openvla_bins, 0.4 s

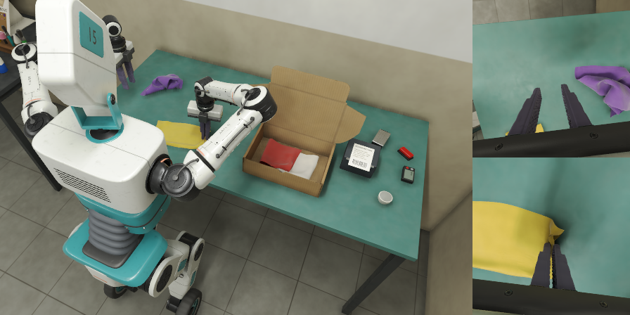R -128 -89 1366, -7 63 78, 98 17 -5, 5. L -459 -319 1404, -1 63 77, 34 -73 60, 39. Base. Camera 1018, 1 -63 -77

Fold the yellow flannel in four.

125 127 128 129 128 128 10 128 128 128 128 128 128 77 128 128 128
